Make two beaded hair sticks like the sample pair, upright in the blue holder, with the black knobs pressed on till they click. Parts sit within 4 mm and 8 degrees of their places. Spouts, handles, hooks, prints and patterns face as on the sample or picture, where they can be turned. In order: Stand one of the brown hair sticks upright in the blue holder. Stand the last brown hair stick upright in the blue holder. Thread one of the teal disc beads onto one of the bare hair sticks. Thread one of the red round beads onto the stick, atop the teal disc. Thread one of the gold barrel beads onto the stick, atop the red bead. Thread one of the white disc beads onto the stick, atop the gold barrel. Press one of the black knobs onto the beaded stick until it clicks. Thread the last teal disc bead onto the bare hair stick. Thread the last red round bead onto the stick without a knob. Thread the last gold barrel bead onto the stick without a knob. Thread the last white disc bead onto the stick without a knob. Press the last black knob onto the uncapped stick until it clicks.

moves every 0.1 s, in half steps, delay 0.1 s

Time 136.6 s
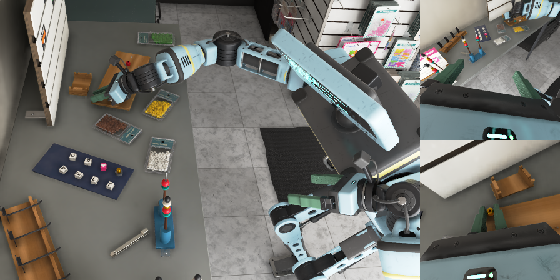C547 R430754530419557514517501598017e537722567 L569693400425550543562529573110e624719323

hold
hold
R500500500500500500495
R500500500500500500495
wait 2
R500492500
R501482496
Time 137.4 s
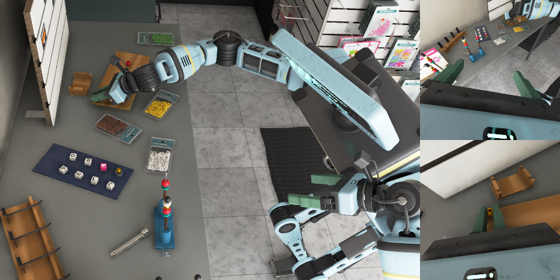C547 R430754530419557514517501598014e537722567 L569693400425550543562529573110e624719323

R511470482500496500500
R523464466500490500500e503480508
R537460448502484500500
R546462428500480498500
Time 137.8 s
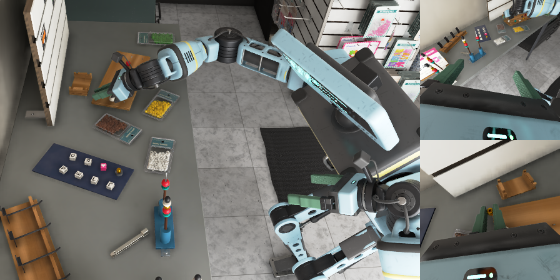C547 R434747524418557510512501599014e537720568 L569693400425550543562529573110e624719323

R553464419500478498500
R555464419500476500500
R555464419500476500500e497482496
R554464417500476500500e495480491
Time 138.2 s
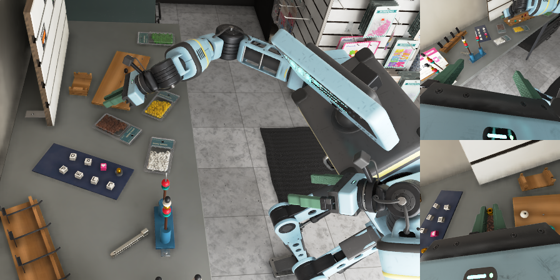C547 R445739507418557496495500600014e538717569 L569693400425550543562529573110e624719323

R554464417500476500500e492482485
R555466419500476500500e492486485
R554464417500476500500e489484479
R556464417500478500500e489482477
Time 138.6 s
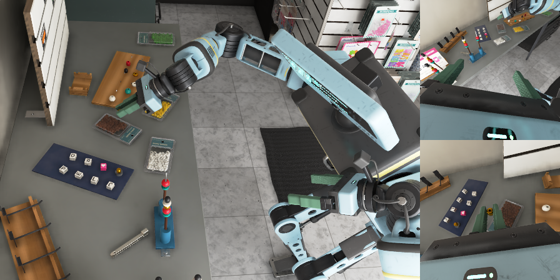C547 R457731488420557481477500597014e536713567 L569693400425550543562529573110e624719323

R556462417500478500500
R556464417500476498500
R556464419500476498500
R556464419500476500500
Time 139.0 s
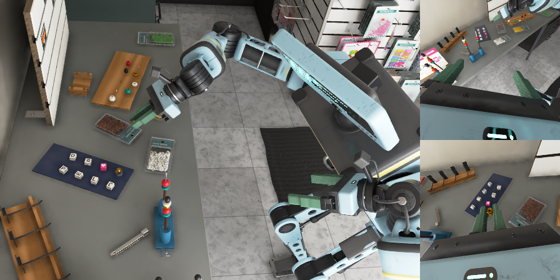C547 R471722468426558466459500591014e533708558 L569693400425550543562529573110e624719323

R556466419500476500500e488474463
R556464419500476500500
R556462419500478500500
R556464419500478500500
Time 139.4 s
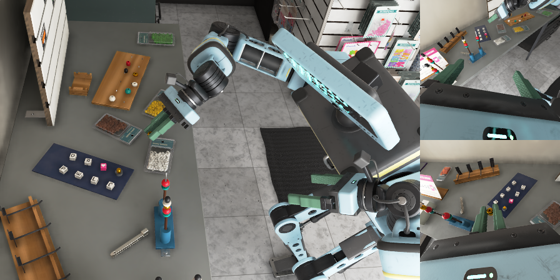C547 R484714449433558453443500582014e530703548 L569693400425550543562529573110e624719323

R557464421500476500500
R555468423498476500500e493478451
R546478430498478500500e498482460
R534492444500480500500
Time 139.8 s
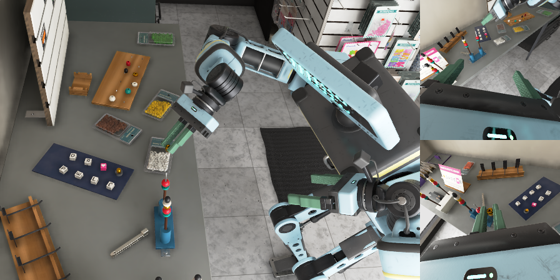C547 R494707434441557443431500572014e528700540 L569693400425550543562529573110e624719323

R517504467500484500500
R506508483500488500500
R499508496
hold
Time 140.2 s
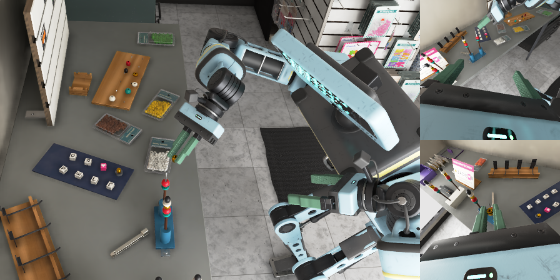C547 R498708427447557437424500564014e527699535 L569693400425550543562529573110e624719323

hold
R495502493
R487504484
R483504478
R482504476
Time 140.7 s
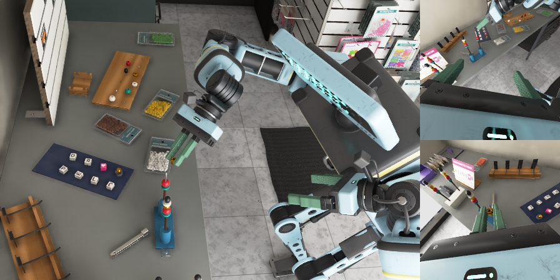C547 R496709426447558437424500565014e527700533 L569693400425550543562529573110e624719323

R487502482
R492502487498500500500
R495504493
R497508494
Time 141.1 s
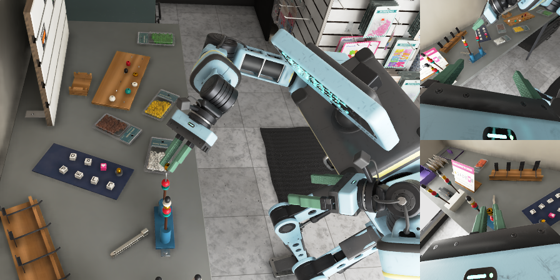C547 R493709422447557437424500565014e527701529 L569693400425550543562529573110e624719323

R499510496
R499512496
R500512498
R500514500
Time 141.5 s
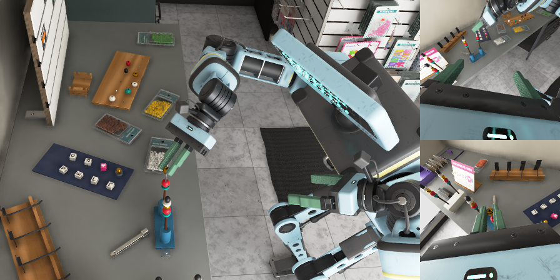C547 R493712420447557437424500565014e526702529 L569693400425550543562529573110e624719323

R500516502
R500520500
R498524500
R498528500
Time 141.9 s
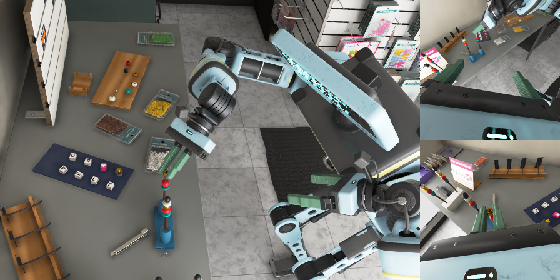C547 R493715421447557437424500565014e526704529 L569693400425550543562529573110e624719323

R500522500
R500512500
hold
hold
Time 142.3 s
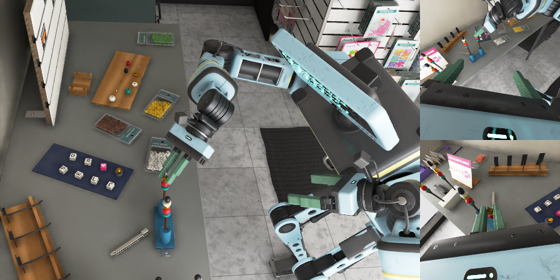C547 R493719421447557437424500564014e526707530 L569693400425550543562529573110e624719323

R500504500502500500510
R500504500502500500509
hold
hold
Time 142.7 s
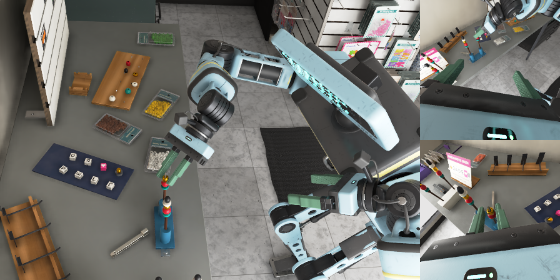C547 R493720421447557437424500564023e526707530 L569693400425550543562529573110e624719323

R502492502
R505484505
R508468513500502500500e504478512
R510448523500506500500e506466515
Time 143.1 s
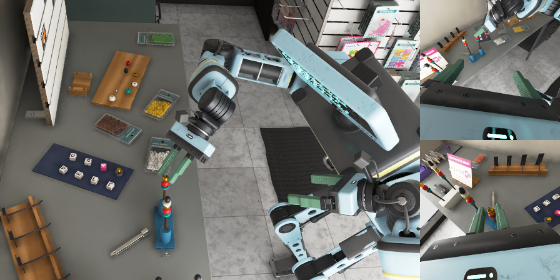C547 R494718422447558438424500565023e526706530 L569693400425550543562529573110e624719323

R506448542500508500504e508468525
R497468561500508500500e507482547
R486494581500510498500
R480514594500510498500
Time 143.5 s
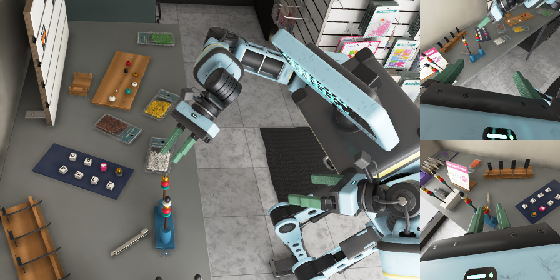C547 R494709432443557441428500569027e528700537 L569693400425550543562529573110e624719323

R475524601500510500500
R475528603502510500500
R475528601502510498500e531518586
R475528603500512498500
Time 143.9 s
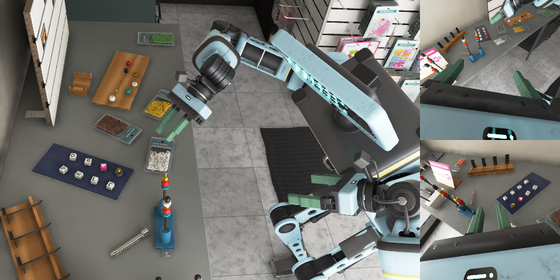C547 R489714455439558446433500575027e532705555 L569693400425550543562529573110e624719323

R475528603500512500500
R475530603502510500500
R474526599502510500500
R475526601500510500500e553514567
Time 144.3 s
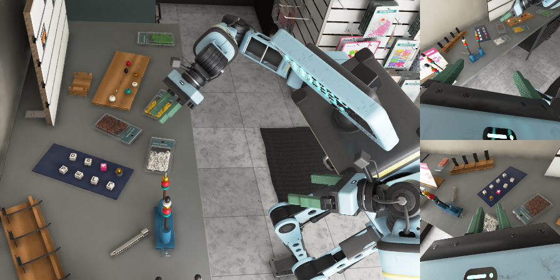C547 R484720478435558451440500580027e541710573 L569693400425550543562529573110e624719323

R475528601500510498500e556510564
R475528603500510498500e555512554
R475528603500512500500e556510550
R475528603500512500500
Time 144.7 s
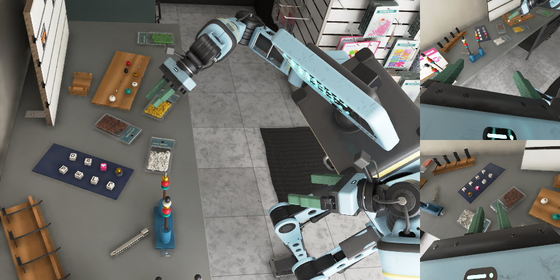C547 R478726500432559456446501584027e553713586 L569693400425550543562529573110e624719323

R475528601502510500500
R475528601502510500500
R475526603500510500500
R475526603500510498500
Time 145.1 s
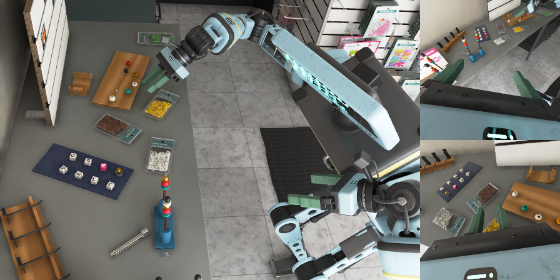C547 R473733523429559462453500588027e565715596 L569693400425550543562529573110e624719323

R475526601500512500500
R474528599500512500500
R476532584500510500500
R475536564500510500500
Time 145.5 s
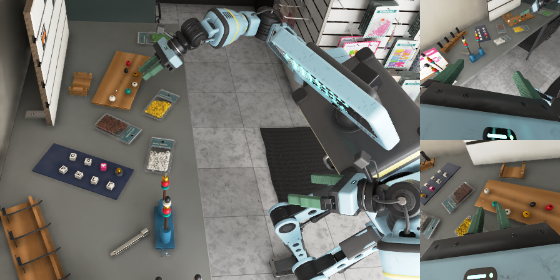C547 R468739545426560468461501592027e574716600 L569693400425550543562529573110e624719323

R480536539502508500500
R486530514502506500500
R492518501
hold
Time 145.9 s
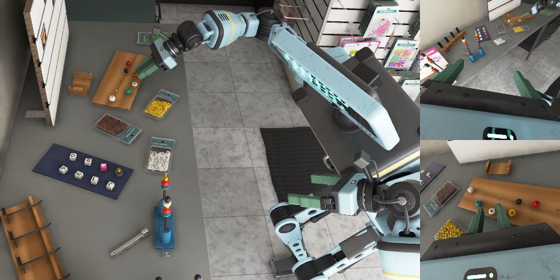C547 R464746552425560472465500594027e575716601 L569693400425550543562529573110e624719323

hold
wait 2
R493512497
R489524496500500498500
R485534494
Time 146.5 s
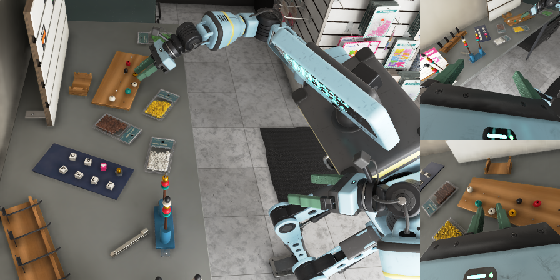C547 R463747552425560473466500594027e574717601 L569693400425550543562529573110e624719323

R485536494
R489526496
R495512497
R500506498
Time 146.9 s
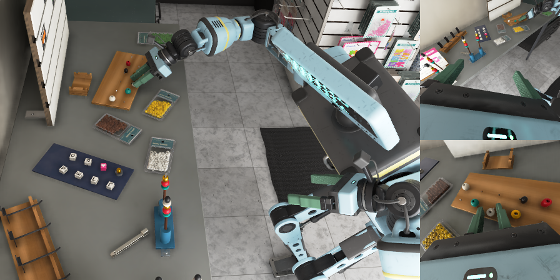C547 R460754551425560472466500594027e571718599 L569693400425550543562529573110e624719323

R500502500
hold
R500500500500500500494
hold
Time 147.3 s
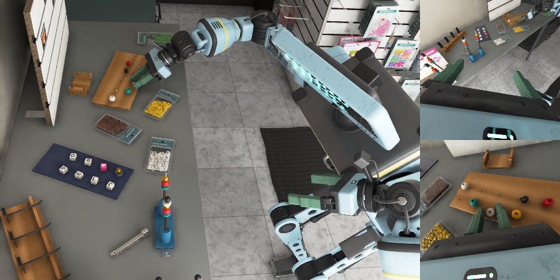C547 R460754551425560472466500594027e571719599 L569693400425550543562529573110e624719323

R500500500500500500494
R500500500500500500494
R500500500500500500494
hold
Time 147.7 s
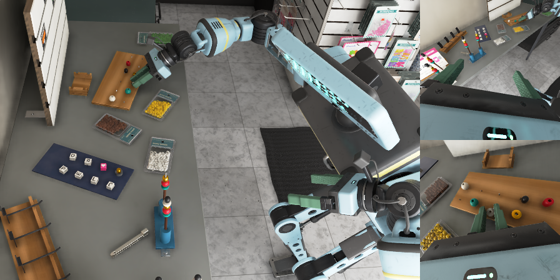C547 R460754551425560472466500594018e571719599 L569693400425550543562529573110e624719323

R500500500500500500494
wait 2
R500490500
R501482496
R507470479500498500500
R514462457500496500500
